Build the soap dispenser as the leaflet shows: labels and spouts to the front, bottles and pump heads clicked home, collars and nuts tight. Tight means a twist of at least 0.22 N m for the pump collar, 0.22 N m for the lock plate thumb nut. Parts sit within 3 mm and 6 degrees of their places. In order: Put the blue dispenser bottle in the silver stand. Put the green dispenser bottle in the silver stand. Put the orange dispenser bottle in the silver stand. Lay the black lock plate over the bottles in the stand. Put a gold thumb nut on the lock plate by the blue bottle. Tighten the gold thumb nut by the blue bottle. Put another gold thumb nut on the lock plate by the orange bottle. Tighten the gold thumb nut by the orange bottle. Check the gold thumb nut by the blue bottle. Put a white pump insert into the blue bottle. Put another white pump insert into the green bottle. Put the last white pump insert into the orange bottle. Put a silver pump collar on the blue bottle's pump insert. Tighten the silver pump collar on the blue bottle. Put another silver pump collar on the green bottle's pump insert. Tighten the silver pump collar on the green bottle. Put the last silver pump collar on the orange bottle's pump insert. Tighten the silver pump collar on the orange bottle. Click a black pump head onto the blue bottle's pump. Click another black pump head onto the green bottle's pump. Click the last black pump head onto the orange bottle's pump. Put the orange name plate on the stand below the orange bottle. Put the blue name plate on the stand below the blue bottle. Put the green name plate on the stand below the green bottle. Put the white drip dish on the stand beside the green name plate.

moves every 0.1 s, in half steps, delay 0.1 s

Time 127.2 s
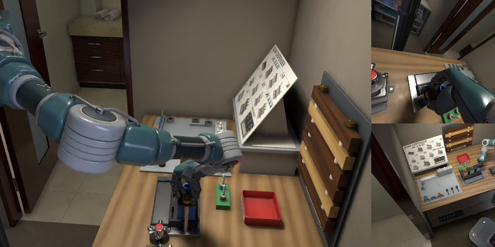C528 R505655432500600499425500566029t513525624i524570625m505566624r490541564l479539558e463575379

R498498505500388500500t501502500i499499500m501499501r500499502l500500502e540504566
R497496503500386500500t501504501i499493501m501497501
R496496501498394501500i500492501
R496498500498434501500t500504500i500496500m500496500
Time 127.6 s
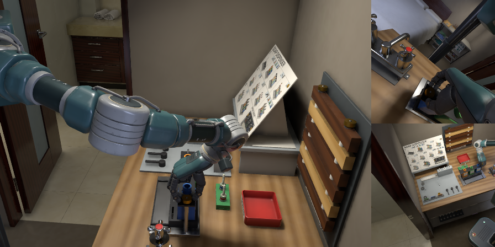C528 R505654432500600500402500480025t515526624i524567626m506565625r491540565l479539559e472575394

R498498501498476501500t500505500
Rt501508498i499494498m500497499
R498500501500506500500t502516495i499489497m500494497r500500498l500500498
R496500501499546498500t503522492i498485495m499490495r500500497l501500497e493498488
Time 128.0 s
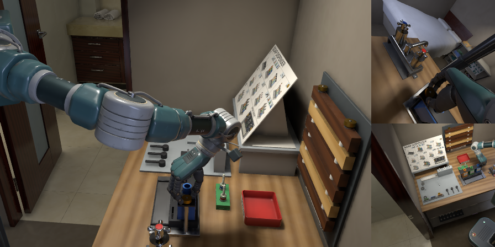C528 R505654432499600499408499462021t515529624i524566626m506563625r491540566l479539559e473576395

R497498499499588498500i498486496
R497498499500608500500i497486496m500492497r500500497l501501497
R496498500502604499500t505521493r500500497e469500447
R496496500502566499500l500500498
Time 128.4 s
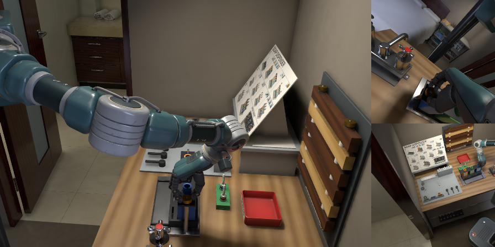C528 R505655432499600499401500514017t513530624i524564625m506561624r491540562l479539556e470576389

R496496500500526500500i498487496r500500497l500500498
hold
Rt508521493i498488496r499501497l500501498
R494498500502502499500t507516495i498490497m499495498l500501498
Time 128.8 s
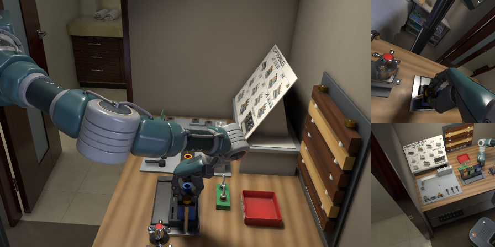C528 R505655432499600499410500543017t512530624i524563625m507561624r491540559l479540554e467575384

R494498500502522499500t507514496i498491497
R493498498500544500500t507517495i498490497r500501499l500501499
R493498498500554500500t507520494i498489497m500494498r500502499l500501499
R493498498500552500500t507522493i498488496m500494497
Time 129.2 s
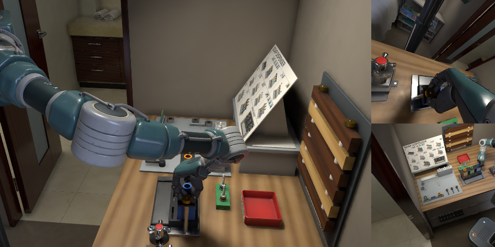C528 R505655432499600500418500557018t513529624i524563625m506560624r490541557l479541552e464575381

R493498498500532500500
R492498501500512500500t507521493r500501499
R492498501
hold
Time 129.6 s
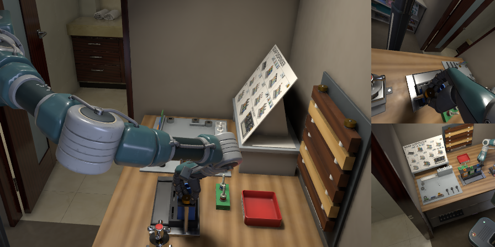C528 R505655432499600500435500576018t513529624i524563625m506560624r490543556l478542551e461574376

Rt506516495i499491497m500496498
Rt502506499i500497499m500498499
Rt500499500i500501500m500501500
Rt500499500i499502500
Rt501499500i499502500m500502500
Rt501499500i500503500m500503500
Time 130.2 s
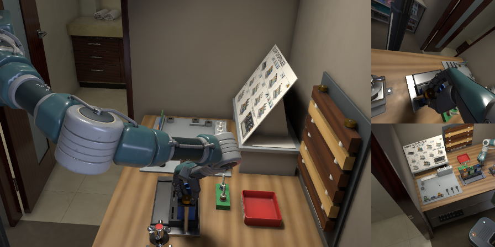C528 R505654432499600500435500576022t512526624i524565625m506562624r490543556l478542551e460574376

Rt502496500i500506500m500507500r500499502l500499501
Rt503495500m500509501r500499504
Ri500504500m500506501l501498505
Rt501499500r500499506l500499504
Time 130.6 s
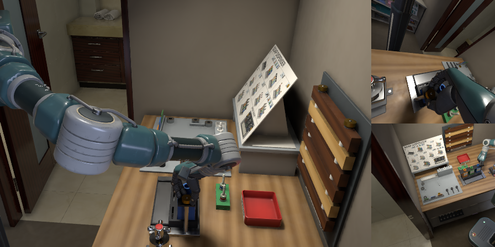C528 R505655432499600500435500576031t513523624i524570625m506568624r490542557l478541552e460575376

Rl500499503
Rr500500504l501498503
Rm501500500r500500502l501499503
Rt500501500r500500502
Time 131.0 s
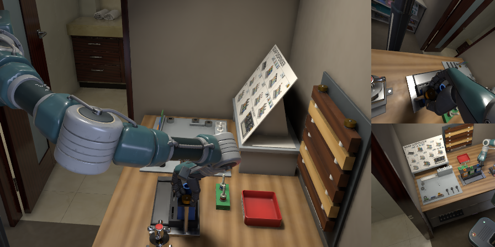C528 R505655432499600500435500576035t515522624i524571625m506571625r490541563l478539556e461575376

hold
Rr500499501l500500501
R498498501500492500500r500499501
R498498501500454500500e529502536
R498498501499412498500
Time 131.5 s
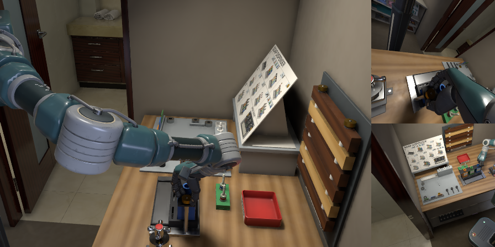C528 R505655432499600500433499574034t515523624i524571625m507571625r490540566l479538559e461575377

R500498504499392498500
R497498503498388501500t500503500i500497500m500498500
R496498501498386501500t500505500i500495500m500495500e533498558
R496498500498394501500i500495500
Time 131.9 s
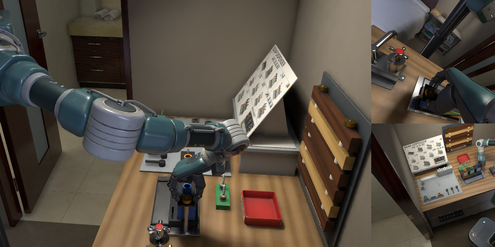C528 R505655432500600500401500511033t515523624i524571625m507571625r490540566l479538559e470576389

R496496501498434501500t500504500i500495500m500495500
R496498501498476501500t500504500i500494500m500495500
Rt501505499i500497499m499498499l500501500
Rt502515496i499493498m499495498r500500498l500501498
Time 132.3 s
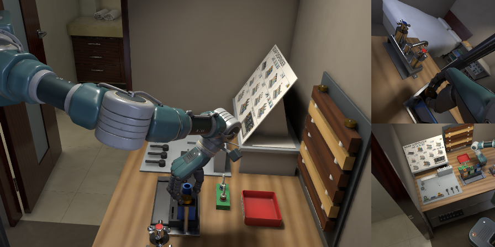C528 R505654432499600499408499461023t515527625i524566626m507564625r490540566l479538559e473575395

Rt503524492i498489496m499491496r500500497l501500497
R496498501500504500500t503525491i498488496m500490496l501501497
R496498500500524500500t503522492r500500497l501501498
R496498500499544498500t503521493r500500497l500501498
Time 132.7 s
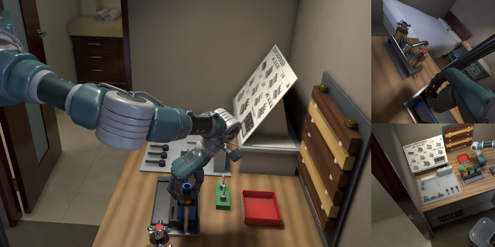C528 R505654432499600499408499462019t514530624i524565625m506563624r490540563l479539556e473575395

R496498500499554498500t504524492i498487496m500490496l500500498e492500484
R496498500500552500500t505527490i498485495m499489495r500500497l500500498
R496498500500534500500t505528489m499488495l500501498
Rr500501497l500501498
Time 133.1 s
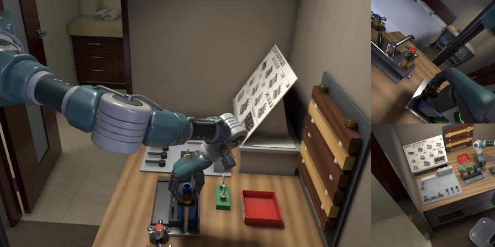C528 R505654432499600499400499496018t513530624i524564625m506562624r491540560l479540554e471576392

Rl500501498
hold
R495498498500504500500m500490496r499501499l500501499
R495498498500524500500t506527490
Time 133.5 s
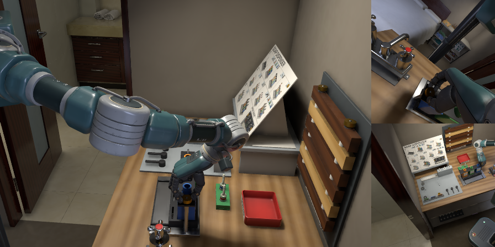C528 R505655432500600499400500502018t513530624i525564625m506562624r491541557l479541552e471576391

R495498498500544500500t506526490m500491496r499501499
R495498498500554500500t507525491i497487496r500501499
R493498498500552500500t507524492m500492497r500502499
R493498498500534500500t507523492i497488496
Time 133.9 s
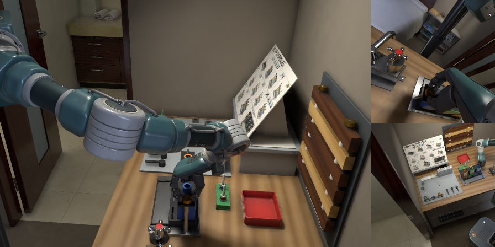C528 R505655432499600499406500533018t513530624i525564625m506562624r490542556l478542551e467576385

Rt506523492
Rt506522492i497489496m500493497
hold
R493498498500504500500
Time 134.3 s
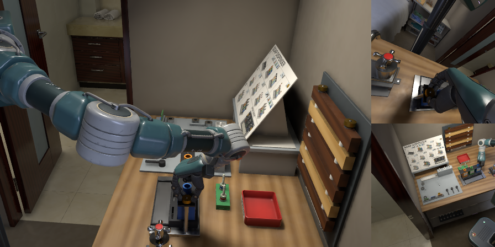C528 R505655432499600499409500542019t514529624i524564625m506562624r490543556l478542551e466576384

R493498498500524500500t506525491i498487496m500492497e491494486
R493498498500544500500t506528489i498485495m500490496
R491498499500554500500t506529489
R491498499500552500500
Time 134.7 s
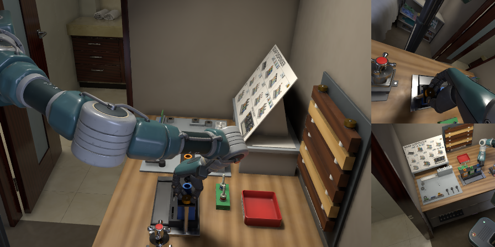C528 R505655432499600499418500557019t514529624i523564625m506562624r490543556l478542551e464575381

R491498499500532500500t506528489m500491496
R491498499500512500500
Rt506526491i499487496m500492497
hold
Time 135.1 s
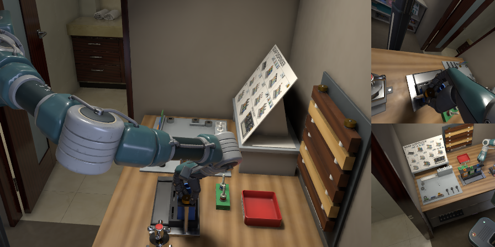C528 R505655432500600499434500576018t514529624i523564625m506562624r490543556l478542551e461574376

Rt504519494i499490497m500494498
Rt501507498i499497499m500498499
Rt500499500i499501500m500501500
R492498501t500499500i499502500
Rt501499500i500502500m500502500
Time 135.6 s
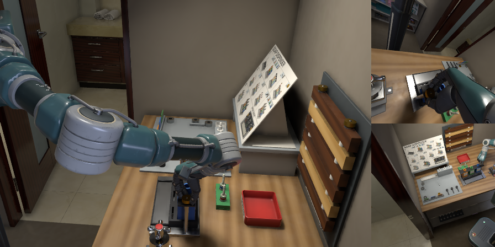C528 R505654432500600500435500576023t513526624i523565625m506563625r490543556l478542551e460574376

Rt501499500i500503500m500502500
Rt502496500i500506500m500506500r500499501l500499501
Rt502496500i500505500m500506500r500500503l500500503
Ri501503500m500505500r500499504l500499504
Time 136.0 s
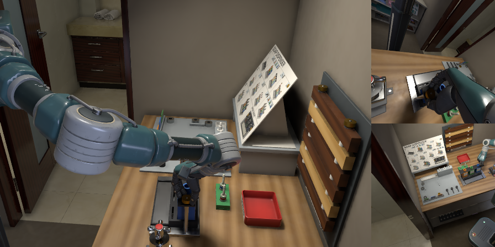C528 R505654432499600499434500576030t514523624i523569625m506567625r490542557l478542551e460574376

Rt501499500m500503500r500497504l501498506
Rt500501500r500498505
Rt500501500r500499505l500499502
Rr500500504l500500502
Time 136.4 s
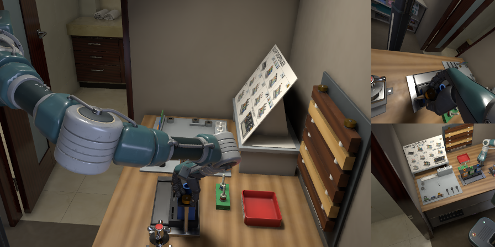C528 R505655432499600499434500576034t515522624i524571625m506571625r490540562l479540558e461575376

hold
hold
Rr500500501
R498498501500492500500l501499501
R498498501500454500500
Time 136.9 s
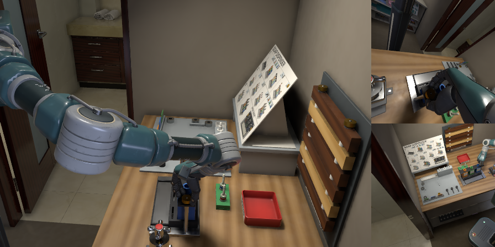C528 R505655432499600499434500575034t515522624i524571625m506571625r490540566l478540559e461575376

R498500501500412500500e545508562
R497500503500392500500
R499496503498388501500t500503500i500497500m500498500
R496496501498388501500t500505500i500495500m500492500e533498558
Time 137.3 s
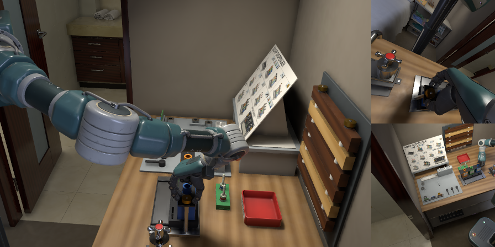C528 R505655432500600500405500531034t515522624i524571625m506571625r490540566l479539560e468576386

R496496501498394501500t500505500m500496500
R496498501498432501500t500505500i500495500m500496500
Rt500504500i500495500m500496500
Rt500501500i500499500m501500500
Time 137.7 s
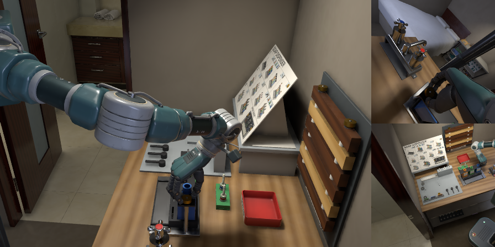C528 R505654432499600499407499462024t515527625i524566626m506566625r490540566l479539560e473575395

Rt501511497i499495498m500496498r500500498l500501498
R498498501t502522492i498490496m499492496r500500497l500500497
R498498501499504498500t503529489i498485495m499488495
R496498500499522498500r500500497l501500497
